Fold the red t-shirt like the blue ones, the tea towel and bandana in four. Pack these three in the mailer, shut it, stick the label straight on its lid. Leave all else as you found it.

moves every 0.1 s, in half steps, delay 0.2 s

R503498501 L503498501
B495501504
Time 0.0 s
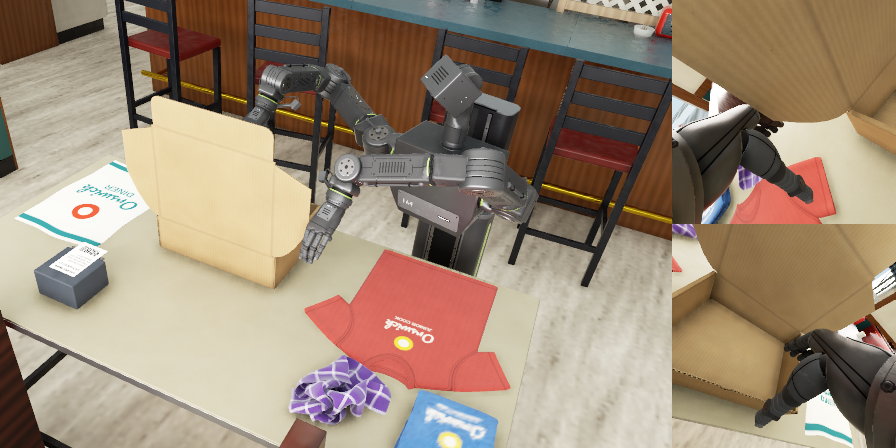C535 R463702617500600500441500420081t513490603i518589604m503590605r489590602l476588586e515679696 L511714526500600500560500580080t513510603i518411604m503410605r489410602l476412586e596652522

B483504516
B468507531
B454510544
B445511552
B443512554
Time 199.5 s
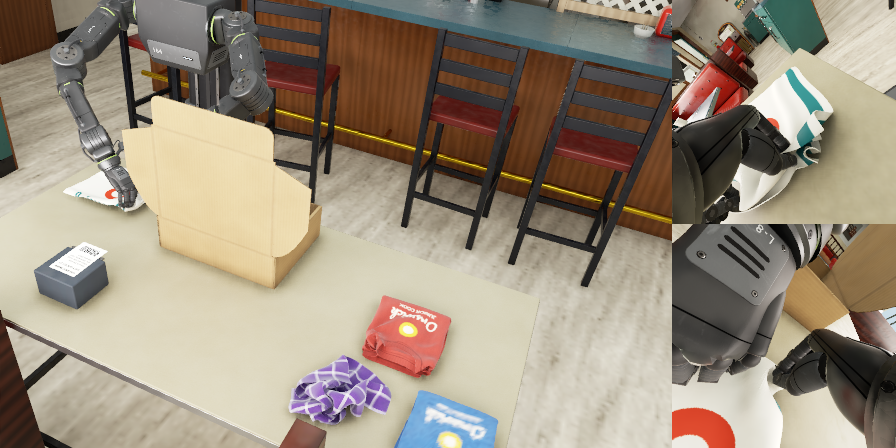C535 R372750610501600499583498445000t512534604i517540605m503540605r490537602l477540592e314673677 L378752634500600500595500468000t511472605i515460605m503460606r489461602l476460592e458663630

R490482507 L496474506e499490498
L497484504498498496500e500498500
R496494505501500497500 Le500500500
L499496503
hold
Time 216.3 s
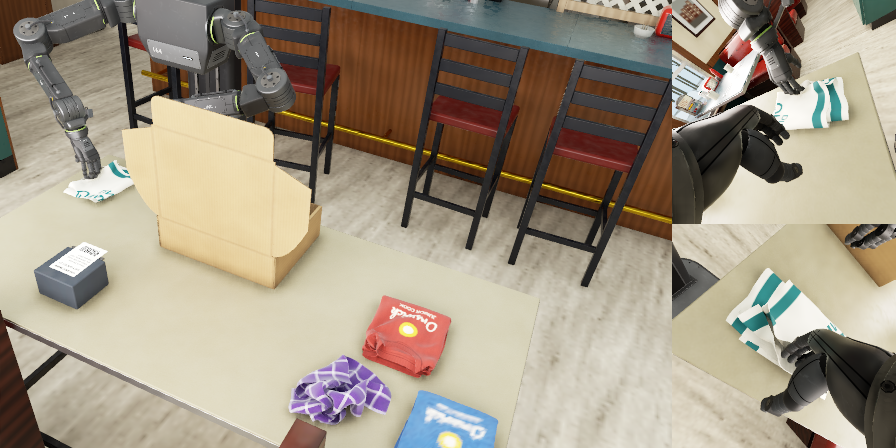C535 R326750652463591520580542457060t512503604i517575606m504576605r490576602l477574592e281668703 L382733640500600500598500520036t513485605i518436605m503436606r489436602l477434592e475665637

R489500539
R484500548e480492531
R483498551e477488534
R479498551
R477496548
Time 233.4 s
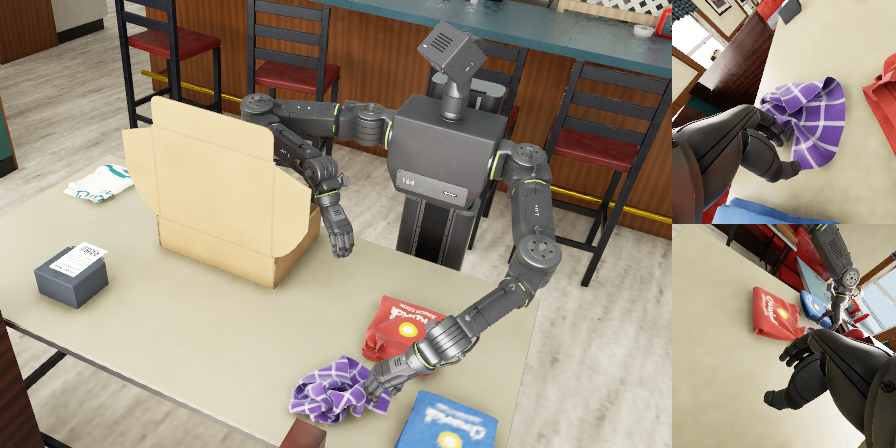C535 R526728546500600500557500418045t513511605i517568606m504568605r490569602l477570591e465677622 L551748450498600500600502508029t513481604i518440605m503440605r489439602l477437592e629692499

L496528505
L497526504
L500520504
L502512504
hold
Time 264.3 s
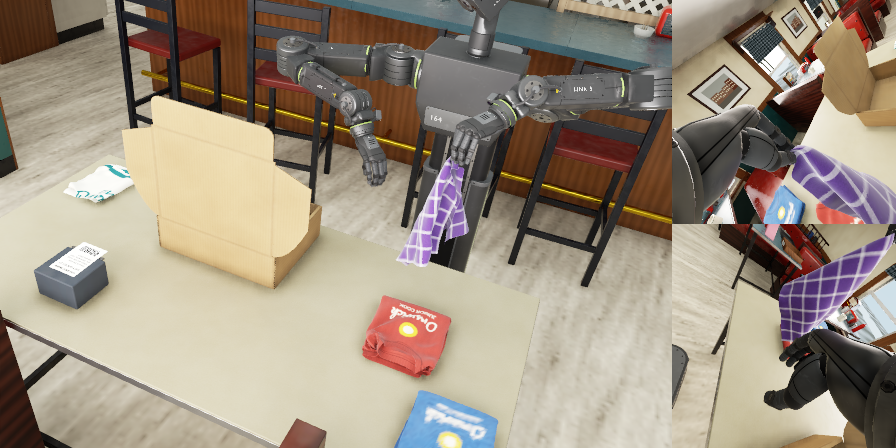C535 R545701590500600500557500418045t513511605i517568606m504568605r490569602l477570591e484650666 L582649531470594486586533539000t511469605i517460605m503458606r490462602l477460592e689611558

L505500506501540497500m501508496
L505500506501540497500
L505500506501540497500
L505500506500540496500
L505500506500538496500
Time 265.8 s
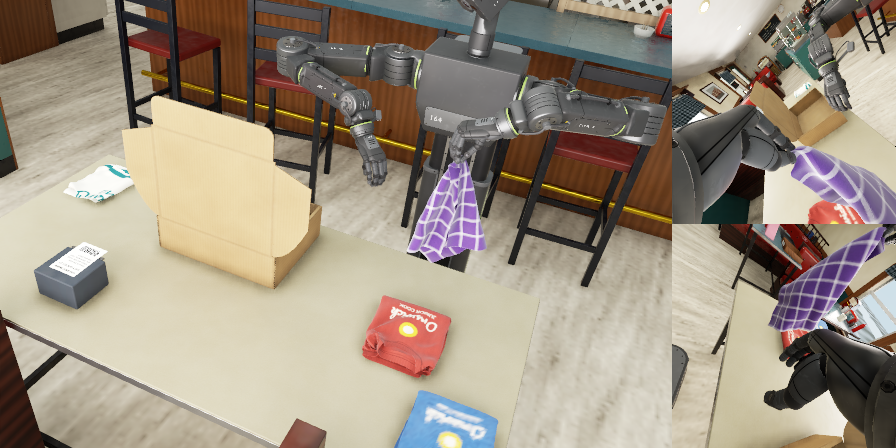C535 R545701590500600500557500418045t513511605i517568606m504568605r490569602l477570591e484650666 L584650534478597506591523467000t511469605i517459605m502458606r490462602l477460592e683627548

L504500507499538494500
L504500507499536494500e459500490
L504500507500534496500e461498490
L505500506498530496500
L505500504498524496500
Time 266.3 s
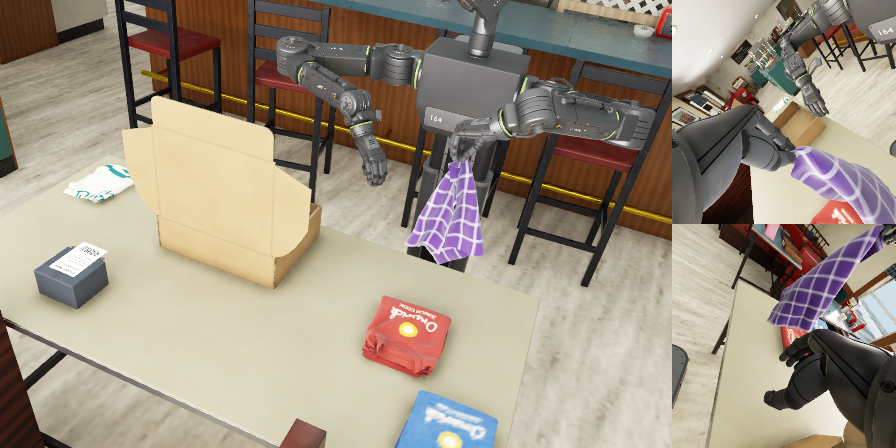C535 R545701590500600500557500418045t513511605i517568606m504568605r490569602l477570591e484650666 L585650535484598511579519442000t511469605i517460605m502458606r490462602l477460592e674628546

L505500504498516496500
L502500504499510498500
hold
L501500502500504500500
hold
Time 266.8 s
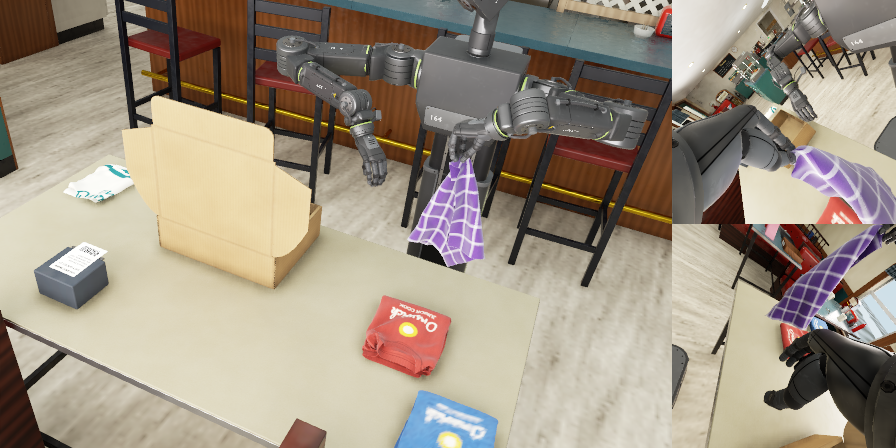C535 R545701590500600500557500418045t513511605i517568606m504568605r490569602l477570591e484650666 L585650535487598512572517433000t511469605i517460605m502458606r490462602l477460592e671628545

hold
L504498503
hold
hold
hold
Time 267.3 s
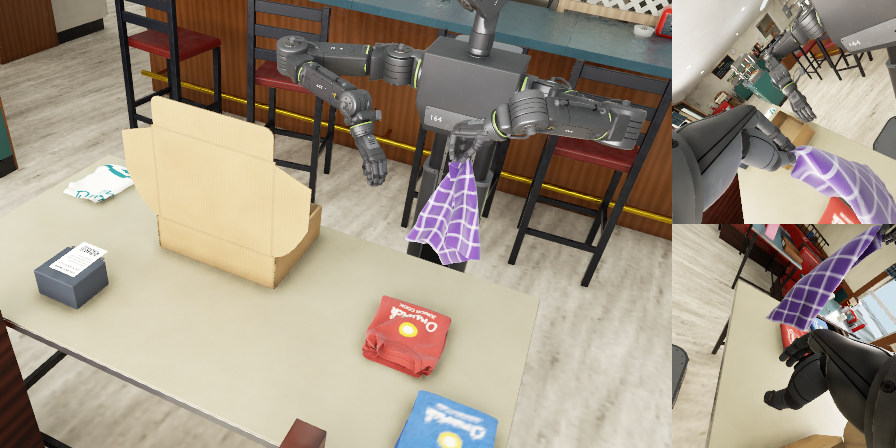C535 R545701590500600500557500418045t513511605i517568606m504568605r490569602l477570591e484650666 L585650535487598512571517432000t511469605i517460605m502458606r490462602l477460592e670628545

hold
hold
hold
hold
hold
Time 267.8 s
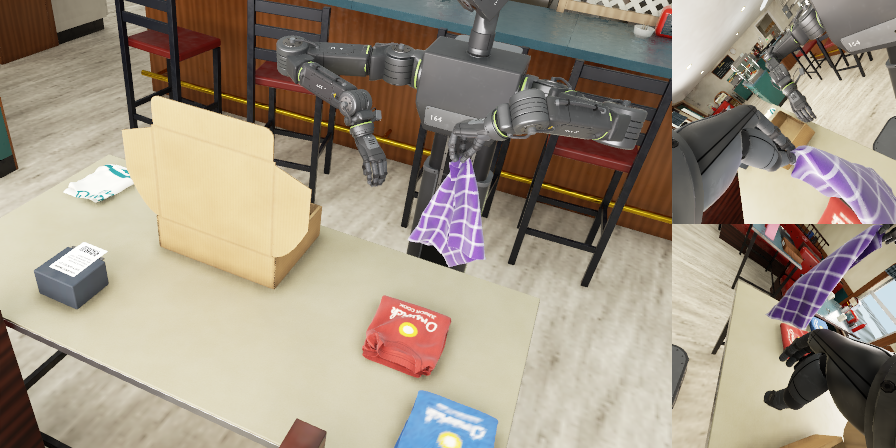C535 R545701590500600500557500418045t513511605i517568606m504568605r490569602l477570591e484650666 L585650535487598512571517432000t511469605i517460605m502458606r490462602l477460592e670628545

hold
hold
hold
hold
hold
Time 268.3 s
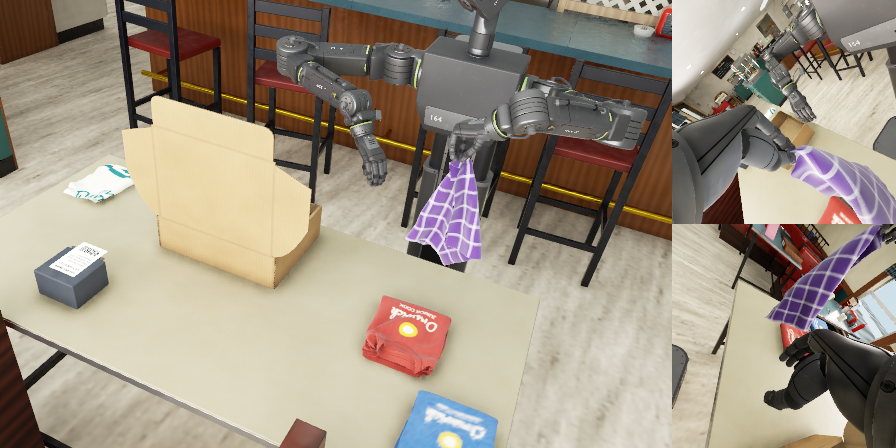C535 R545701590500600500557500418045t513511605i517568606m504568605r490569602l477570591e484650666 L585650535487598512571517432000t511469605i517460605m502458606r490462602l477460592e670628545

hold
hold
hold
hold
hold
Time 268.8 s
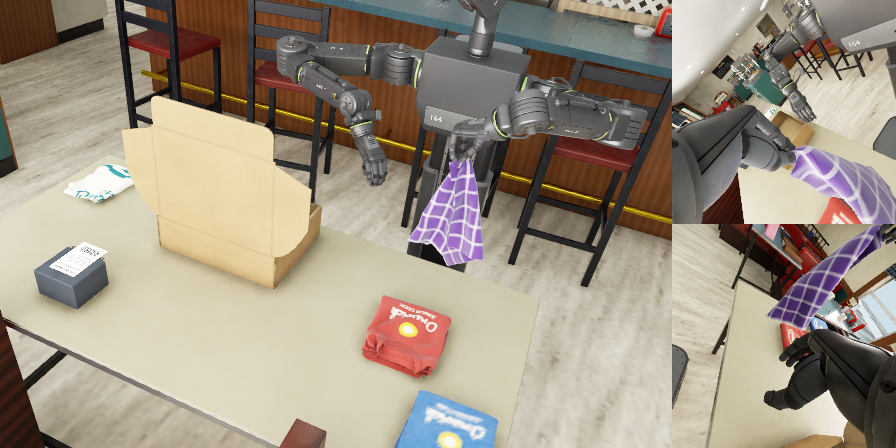C535 R545701590500600500557500418045t513511605i517568606m504568605r490569602l477570591e484650666 L585650535487598512571517432000t511469605i517460605m502458606r490462602l477460592e670628545

hold
hold
hold
hold
hold
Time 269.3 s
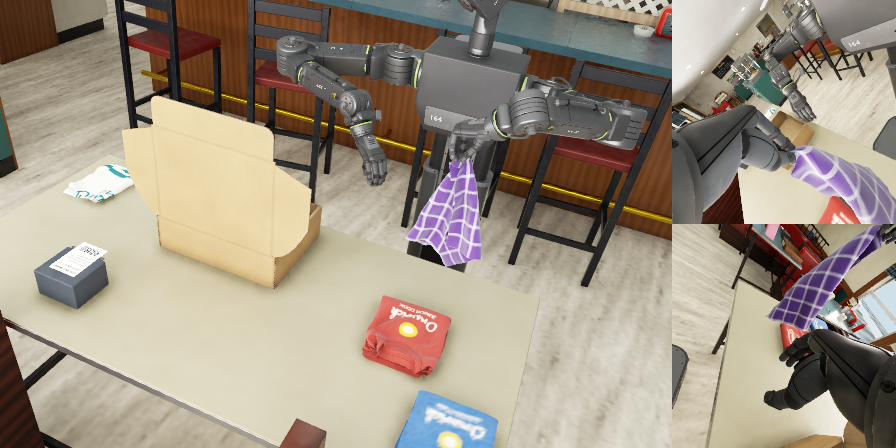C535 R545701590500600500557500418045t513511605i517568606m504568605r490569602l477570591e484650666 L585650535487598512571517432000t511469605i517460605m502458606r490462602l477460592e670628545

hold
hold
hold
hold
hold
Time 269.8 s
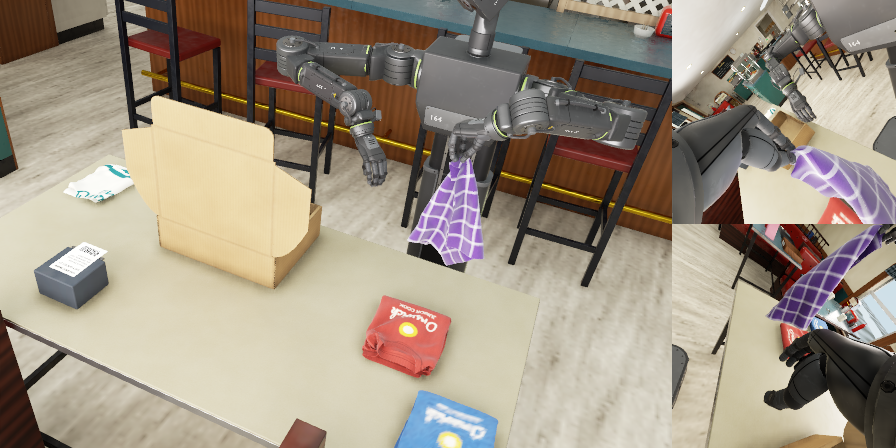C535 R545701590500600500557500418045t513511605i517568606m504568605r490569602l477570591e484650666 L585650535487598512571517432000t511469605i517460605m502458606r490462602l477460592e670628545

hold
hold
hold
hold
hold
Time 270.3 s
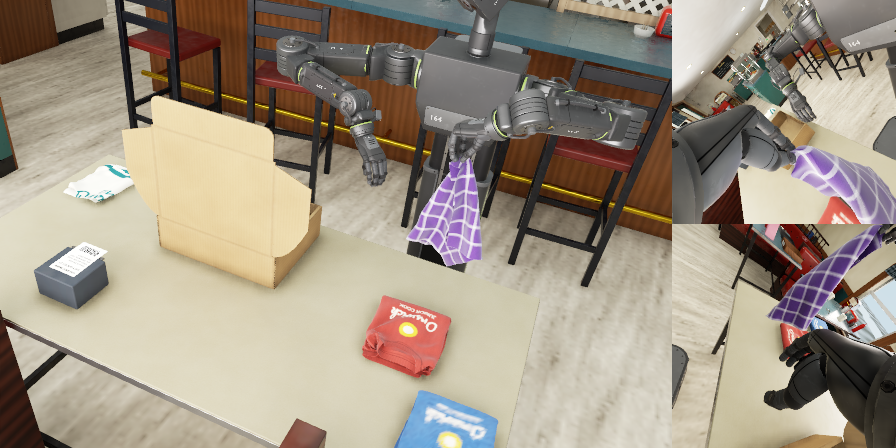C535 R545701590500600500557500418045t513511605i517568606m504568605r490569602l477570591e484650666 L585650535487598512571517432000t511469605i517460605m502458606r490462602l477460592e670628545

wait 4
L496502505499502498500
L488504508496504497500
L473508514493508495500e466486499
L460514518489514492500e449476501
L447518525487518488500e432470503
L438522529485522488500e420468505
L433524532482524487500e413466510
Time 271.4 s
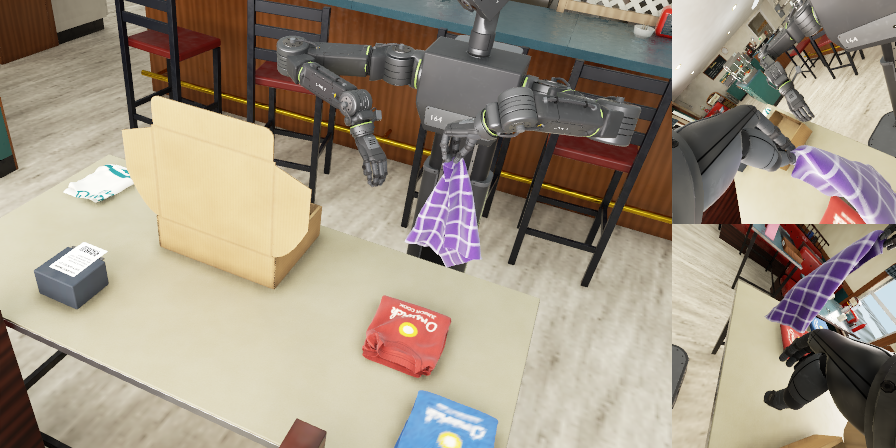C535 R546701590500600500557500418045t513511605i517568606m504568605r490569602l477570591e484650666 L581652537491599509568513428000t511469605i517460605m502458606r490462602l477460592e666626545

L433526532482524487500e407464516
L435528531480524488500e407466520
L436528533480524488500e407470525
L438530532478524489500e409476528
L440530533479524490500e412484529
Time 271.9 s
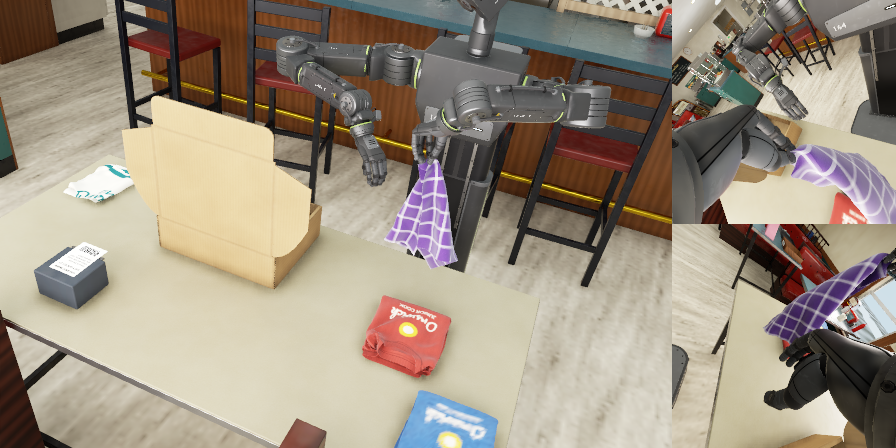C535 R545701590500600500557500418045t513511605i517568606m504568605r490569602l477570591e484650666 L567658543502600497555496416000t511469605i517459605m502458606r490462602l477460592e646618548

L442532532480524492500e416492529
L442532532478526493500e417496531
L444534531478526493500e419498535
L444534531478526493500e419500539
L446536530478524493500e421502543
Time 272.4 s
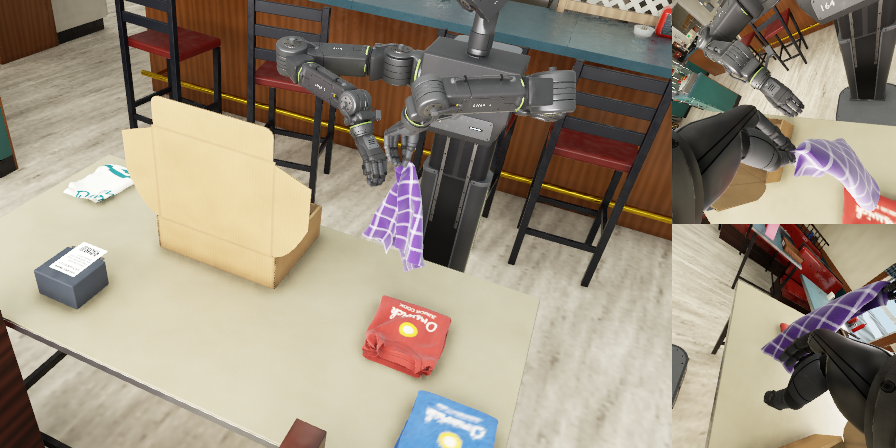C535 R545701590500600500557500418045t513511605i517568606m504568605r490569602l477570591e484650666 L555664548506598484541482410000t511469605i517459605m502458606r490462602l477460592e632616552

L448536531478524493500e422506544
L452534529479524495500e428508543
L459530525482522496500e435510540
L470524520487516496500e450508534
L480516514490512498500
